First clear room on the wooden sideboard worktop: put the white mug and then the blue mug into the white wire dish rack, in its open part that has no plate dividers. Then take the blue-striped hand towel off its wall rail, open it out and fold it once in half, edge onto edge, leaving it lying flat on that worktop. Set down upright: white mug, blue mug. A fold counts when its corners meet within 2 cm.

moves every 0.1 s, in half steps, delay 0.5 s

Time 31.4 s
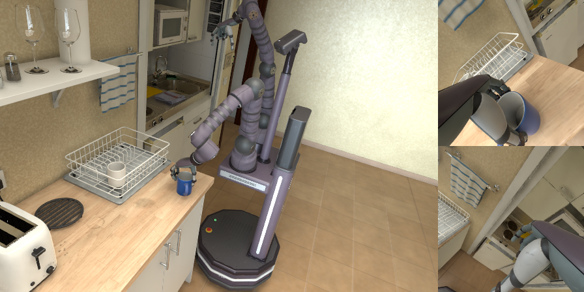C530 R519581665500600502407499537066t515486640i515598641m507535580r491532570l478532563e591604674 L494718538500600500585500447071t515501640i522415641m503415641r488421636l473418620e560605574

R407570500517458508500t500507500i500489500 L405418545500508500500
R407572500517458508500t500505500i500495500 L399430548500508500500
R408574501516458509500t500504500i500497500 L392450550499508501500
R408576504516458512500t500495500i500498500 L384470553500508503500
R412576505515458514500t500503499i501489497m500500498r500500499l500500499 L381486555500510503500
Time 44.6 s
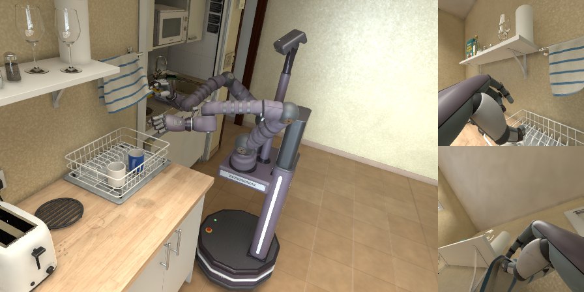C530 R438634605427494431516402492000t514532640i515546642m507537566r491536558l477535552e539636704 L452659552424556532563556553032t515492640i515424641m507465580r491468571l478468563e599622549

R556430426489506471500 L492474514531496532500
R551436435491506475500t507517495 L495476511529498528500
R536446457491506480500 L492480512523498522500
R523466473494502486500 L495486511516498515500
R512480487
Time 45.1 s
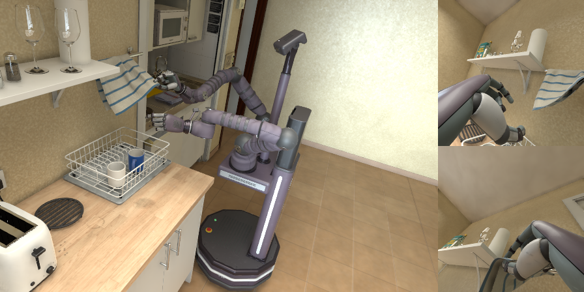C530 R446620591424503435493400503000t512533640i515547642m507537566r491536558l477535552e547626696 L449652555413528540549555568032t515492640i515424641m507465580r491468571l478468563e597644527

R506490497498500496500
hold
hold
hold
hold
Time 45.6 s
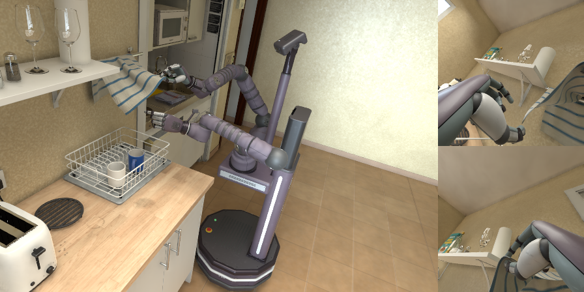C530 R455608578423512437476404511000t510535639i515546642m507537566r491536558l477535552e554619687 L447646557409503541538549579032t515492640i515424641m507465580r491468571l478468563e588661516

hold
hold
hold
hold
hold
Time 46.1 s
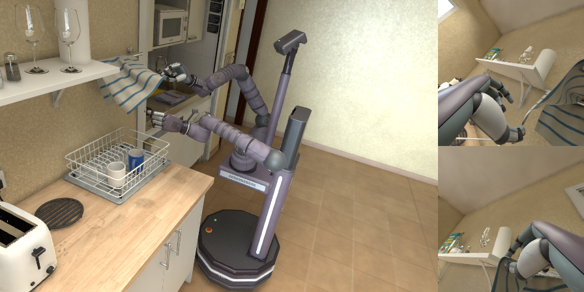C530 R455607577423513437474404511000t510535639i515546642m507537566r491536558l477535552e555619686 L446646558409501541536548580032t515492640i515424641m507465580r491468571l478468563e587662515

hold
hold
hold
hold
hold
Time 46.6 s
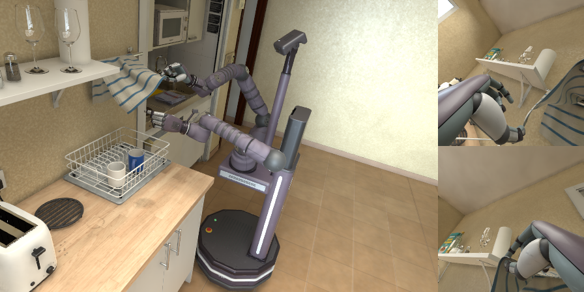C530 R455607578423513437474404511000t510535639i515546642m507537566r491536558l477535552e555619686 L446646557409501541537548580032t515492640i515424641m507465580r491468571l478468563e587662515

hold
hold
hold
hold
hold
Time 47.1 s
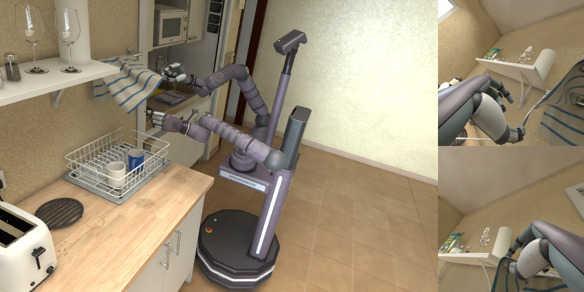C530 R455607578423513437474404511000t510535639i515546642m507537566r491536558l477535552e555619686 L446646557409501541537548580032t515492640i515424641m507465580r491468571l478468563e587662515

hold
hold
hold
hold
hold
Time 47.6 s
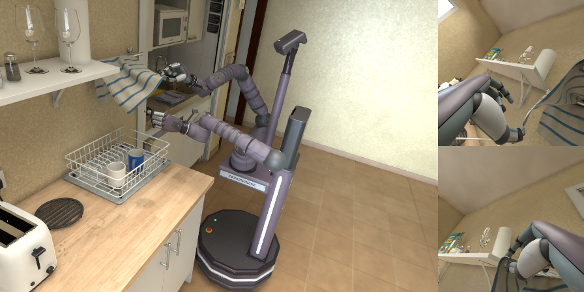C530 R455607578423513437474404511000t510535639i515546642m507537566r491536558l477535552e555619686 L446646557409501541537548580032t515492640i515424641m507465580r491468571l478468563e587662515

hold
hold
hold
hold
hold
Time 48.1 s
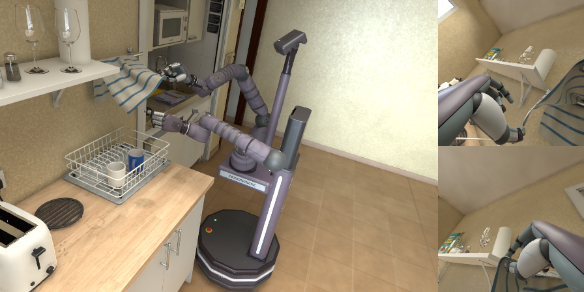C530 R455607578423513437474404511000t510535639i515546642m507537566r491536558l477535552e555619686 L446646557409501541537548580032t515492640i515424641m507465580r491468571l478468563e587662515

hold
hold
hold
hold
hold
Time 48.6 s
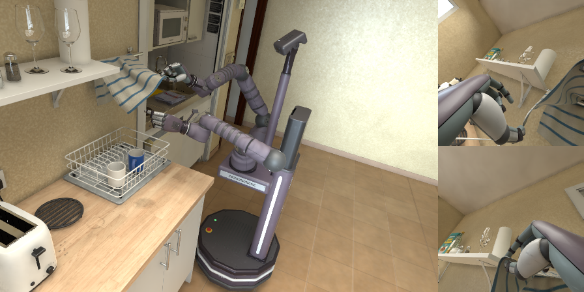C530 R455607578423513437474404511000t510535639i515546642m507537566r491536558l477535552e555619686 L446646557409501541537548580032t515492640i515424641m507465580r491468571l478468563e587662515

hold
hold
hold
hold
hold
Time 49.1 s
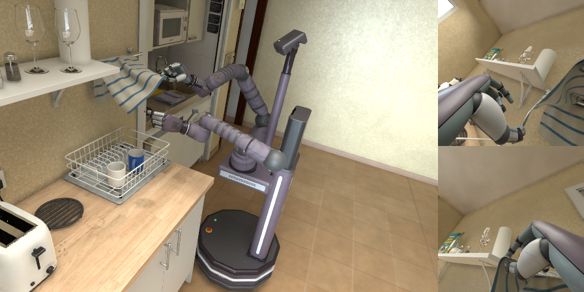C530 R455607578423513437474404511000t510535639i515546642m507537566r491536558l477535552e555619686 L446646557409501541537548580032t515492640i515424641m507465580r491468571l478468563e587662515

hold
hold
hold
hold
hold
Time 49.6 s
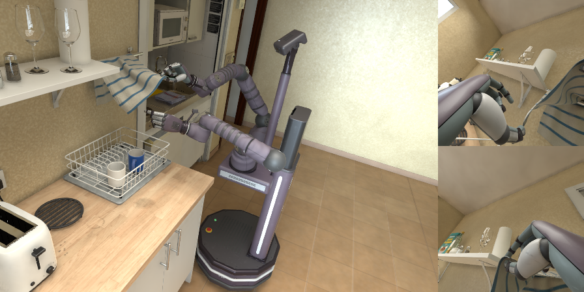C530 R455607578423513437474404511000t510535639i515546642m507537566r491536558l477535552e555619686 L446646557409501541537548580032t515492640i515424641m507465580r491468571l478468563e587662515

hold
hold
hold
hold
L482502505503498506500e464528483
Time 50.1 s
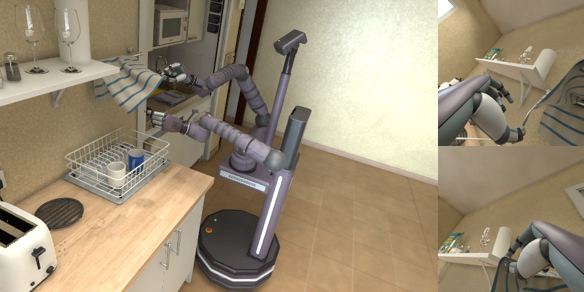C530 R455607578423513437474404511000t510535639i515546642m507537566r491536558l477535552e555619686 L446646557409501541537548580032t515492640i515424641m507465580r491468571l478468563e587662515

L458508510507496513500t500496500i500504500e426548471
R501500501 L430514516512496517500m500500499r500500499l500500499e383564466
L416514522513494518500m500500499
L414506529510496515500t500497500i500504499
L422500533t500499500i500501500m500500501
L433494530t500498499i500505499m500500499
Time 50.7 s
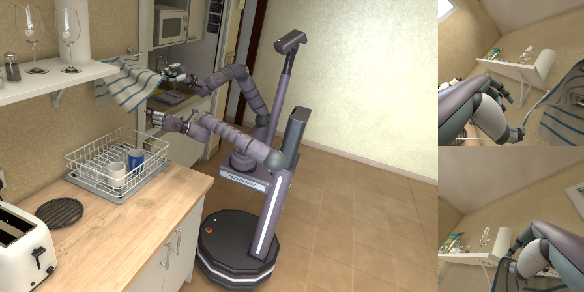C530 R455607578423513437474404511000t510535639i515546642m507537566r491536558l477535552e555619686 L446646558409501541536548580032t515492640i515424641m507465580r491468571l478468563e586663514

L444490524501498501500t500501500i500498501m500500501
L465492516
Lm500500501
hold
Lt500495500i500506500
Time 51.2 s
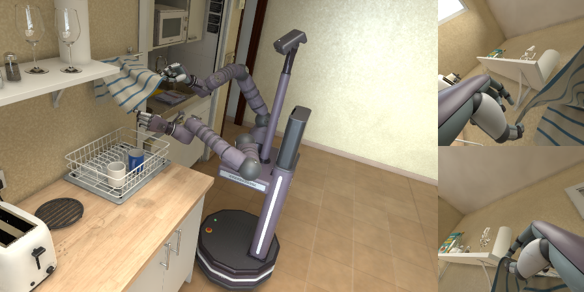C530 R455607577423513437474404511000t510535639i515546642m507537566r491536558l477535552e554618686 L429648562408487538529545584024t515487640i515430640m507465579r491468570l478468562e560674510

hold
Lt500495500i500506500
Lt500496500i500506500
Lt500496500i500506500
Lt500496500i500506500
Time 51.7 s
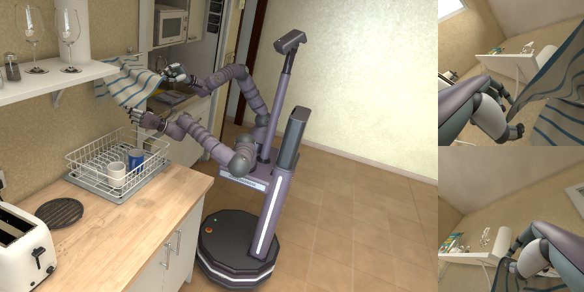C530 R455607578423513437474404511000t510535639i515546642m507537566r491536558l477535552e554618686 L421647565408487537528545585026t515488640i515428641m507465580r491468570l478468562e551672512

Lt500496500i500506500
Lt500496500i500506500
Lt500495500i500506499
Lt500495500i500507499
Lt500495500i500506500
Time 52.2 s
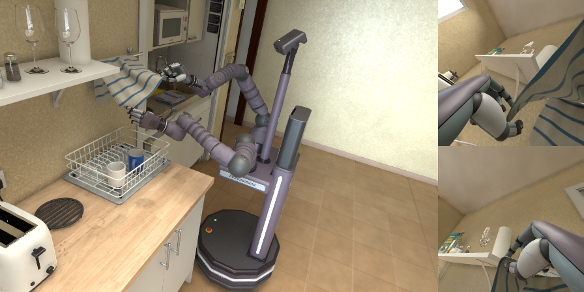C530 R455607578423513437474404511000t510535639i515546642m507537566r491536558l477535552e554618686 L421647565408487537528545585014t515480640i515439641m507465580r491468570l478468562e551672512

Lt500495500i500505500
Lt499495500i500505500
Lt499495500i500505500
Lt500495500i501505500
Lt500493499i501505499
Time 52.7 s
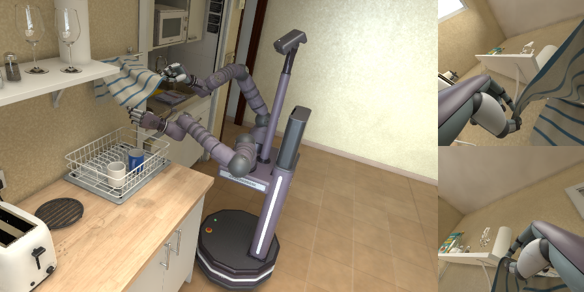C530 R455607578423513437474404511000t510535639i515546642m507537566r491536558l477535552e554618686 L421647565408487537528545585002t516474640i515448641m507465580r491468570l478468562e551672512

Lt500492499
Lt500492498i501508497m500500499
Lt501487496i502514494m500500496r500499497l500499498
Lt501481493i503520490r500500496l500500497
Lt502480493i504520490m500500496r500500496l500500497
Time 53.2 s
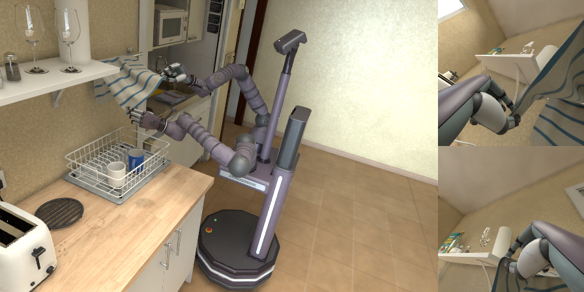C530 R455607578423513437474404511000t510535639i515546642m507537566r491536558l477535552e554618686 L421647565408487537528545585000t515469641i515454642m507465580r491468570l478468562e551672512

Li503520490m500500496r500499496l500499497
Lm500500496l500499497
Lm500500496r500499497l500499497
Lm500500496r500499497l500499497
Lm500500496r500499497l500499497
L504496498497500500500m500500496r500499497l500499497
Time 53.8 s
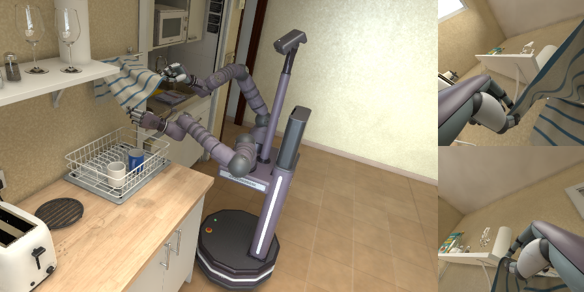C530 R455607578423513437474404511000t510535639i515546642m507537566r491536558l477535552e554618686 L421647565408487537528545585000t515467640i515455642m507465575r491468565l478468559e551672512

R506494503 L511488488492500500500m500499497r500499497e523496497
R510490504 L522476474483500500500m500499497r499498498l499499499e545486496
R514484508 L536462454472500501500m500499498l499499499
R519480509 L546452439462500500500
R520478511 L552444431456500500500
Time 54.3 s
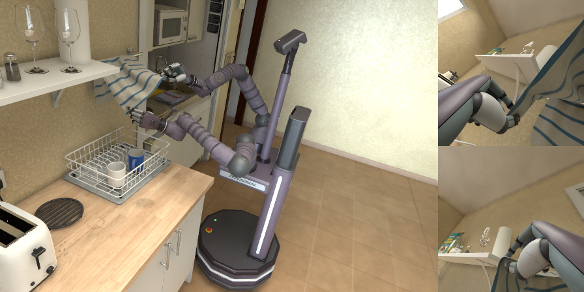C530 R455607578423513437474404511000t510535639i515546642m507537566r491536558l477535552e554618686 L421647565408487537528545585000t515467640i515455642m507464569r491465560l478466554e551672512

R521476509 L553440432455500498500
R521474509501502501500 L551434438453498500500
R521474509 L548428446453498500500
R523472511501504501500 L543418458452498501500
R524472512501504501500 L539412468453498500500
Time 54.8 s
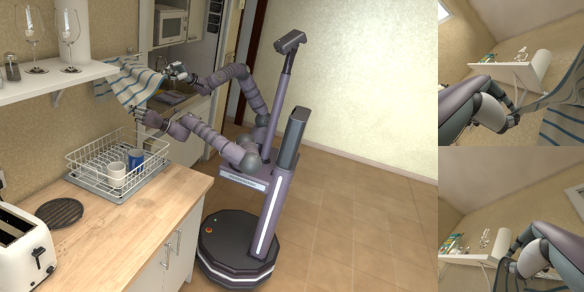C530 R457605579423513437474404511000t510535639i515546642m507537566r491536558l477535552e556617687 L427641557408494539528560575000t514467640i515455642m507463566r490463557l477465552e562668511

R524470512501506501500 L535406478452498501500
R524470512501506501500 L533402482452496501500t503481494
R524470512501506501500 L534400485453496503500
R524470512501506501500 L532400486455496501500
R524470512501506501500 L532400486455496501500
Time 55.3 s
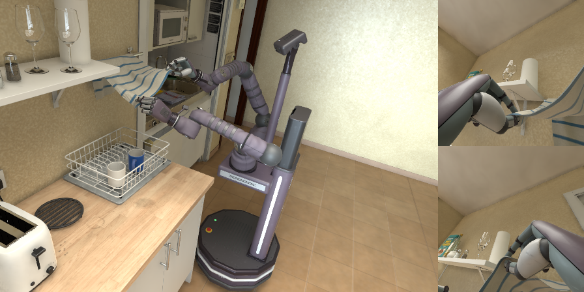C530 R461600580422513438475404511000t510535639i515546642m507537566r491536558l477535552e560615688 L436627544408508537527582550000t514467640i515455642m507463566r490463557l477465552e582656516

R527468509503506500500 L534400485455496501500
R535464500503508497500 L543400475455498498500
R548462485501510493500 L554402466457498495500
R563458466500512489500 L567414450463498490500
R574458449498514482500 L576426440473500485500
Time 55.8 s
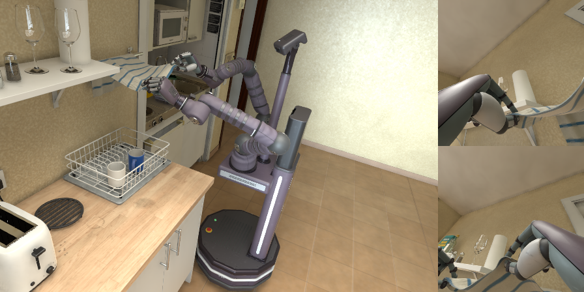C530 R466594583420513442476403511000t510535639i515546642m507537566r491536558l477535552e565612689 L443607540407519530526595520000t513466640i515455642m507463566r490463557l477465552e589646523

R580458436497514477500e508498442 L580442433481500479500
R584458426496514475500 L582450429487500479500
R584460423496514475500 L582456429489500476500
R583460427496514475500 L579460431489500476500
R572468436498512479500 L569466442491500480500
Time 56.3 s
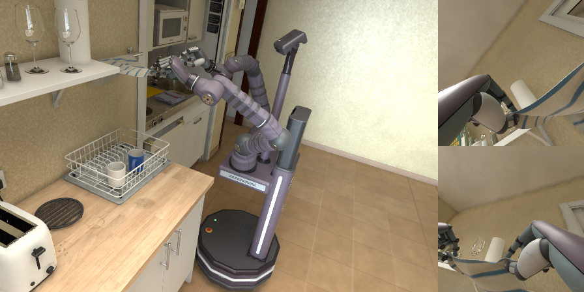C530 R474586580417517448473404512000t510535639i515546642m507537566r491536558l477535552e571609687 L453587532407531520530595490000t513466640i515455642m507463566r490463557l477465552e590641526

R555474453497510483500 L554474455493500485500
R533486474 L532484475
R514492491498504496500 L514490491
hold
L499498504499500499500
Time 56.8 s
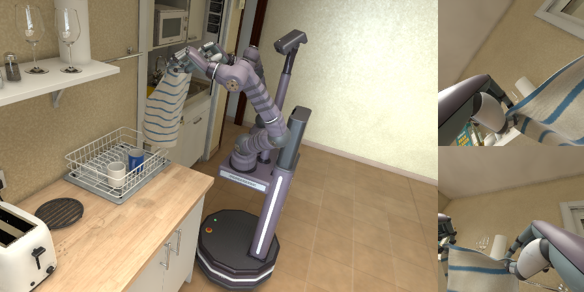C530 R492578564416531456458411518000t510535639i515546642m507537566r491536558l477535552e573609672 L471578515414548517544587481000t512466640i515454642m507463566r490463557l477465552e589639528

hold
hold
hold
hold
R500498506 L499498504
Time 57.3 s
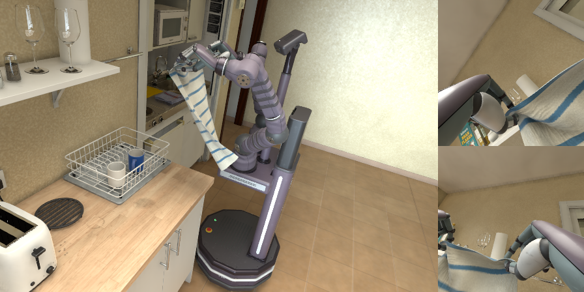C530 R498576559416536459453414521000t510535639i515546642m507537566r491536558l477535552e575611661 L476576510416552515549585478000t512466640i515454642m507463566r490463557l477465552e586636529

R499500507 L497498506
hold
hold
hold
R500498503
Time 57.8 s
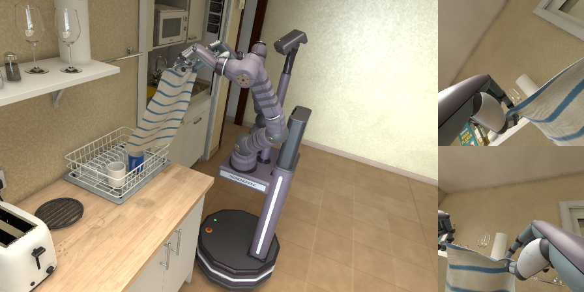C530 R497576559416536459453414521000t510535639i515546642m507537566r491536558l477535552e575611661 L476576510416553515549584478000t512466640i515454642m507463566r490463557l477465552e585636529

hold
hold
hold
hold
hold
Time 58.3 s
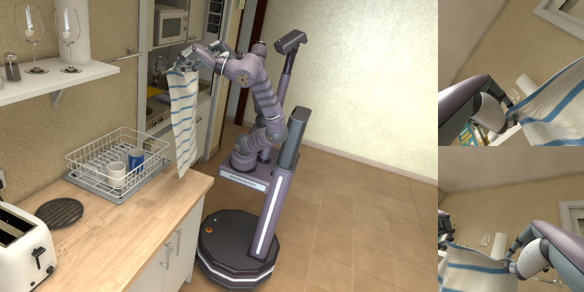C530 R497576559416536459453414521000t510535639i515546642m507537566r491536558l477535552e575611662 L476576510416553515549584478000t512466640i515454642m507463566r490463557l477465552e585636529

hold
hold
hold
hold
hold
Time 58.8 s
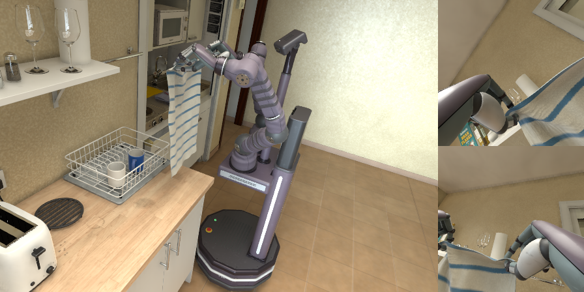C530 R497576559416536459453414521000t510535639i515546642m507537566r491536558l477535552e575611662 L476576510416553515549584478000t512466640i515454642m507463566r490463557l477465552e585636529

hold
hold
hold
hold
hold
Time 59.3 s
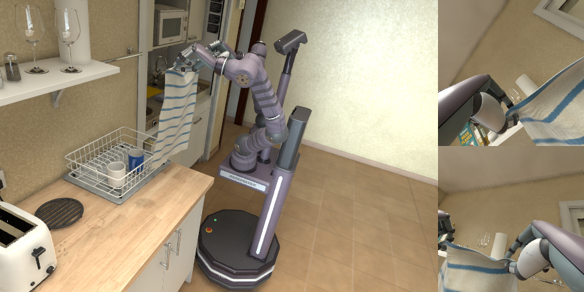C530 R497576559416536459453414521000t510535639i515546642m507537566r491536558l477535552e575611662 L476576510416553515549584478000t512466640i515454642m507463566r490463557l477465552e585636529

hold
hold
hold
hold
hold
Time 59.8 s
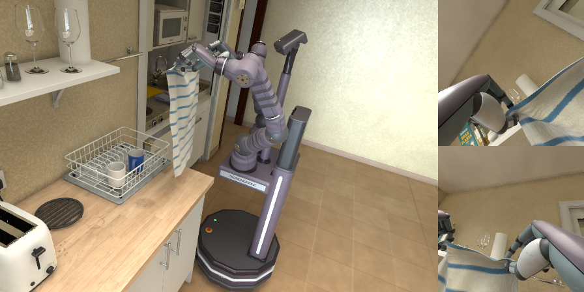C530 R497576559416536459453414521000t510535639i515546642m507537566r491536558l477535552e575611662 L476576510416553515549584478000t512466640i515454642m507463566r490463557l477465552e585636529

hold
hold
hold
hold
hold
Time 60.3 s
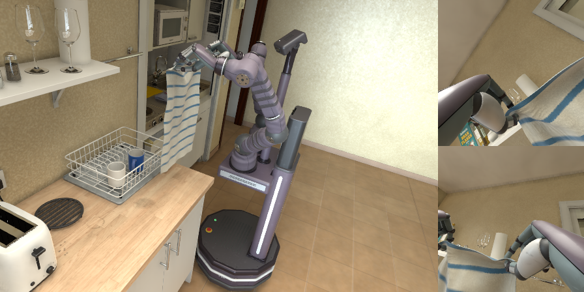C530 R497576559416536459453414521000t510535639i515546642m507537566r491536558l477535552e575611662 L476576510416553515549584478000t512466640i515454642m507463566r490463557l477465552e585636529

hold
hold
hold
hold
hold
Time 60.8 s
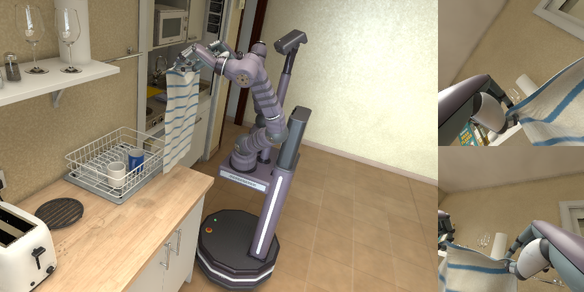C530 R497576559416536459453414521000t510535639i515546642m507537566r491536558l477535552e575611662 L476576510416553515549584478000t512466640i515454642m507463566r490463557l477465552e585636529

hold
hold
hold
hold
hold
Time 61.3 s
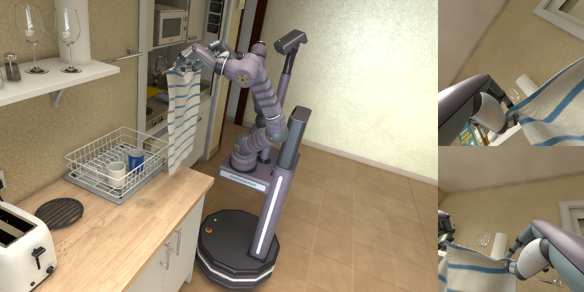C530 R497576559416536459453414521000t510535639i515546642m507537566r491536558l477535552e575611662 L476576510416553515549584478000t512466640i515454642m507463566r490463557l477465552e585636529

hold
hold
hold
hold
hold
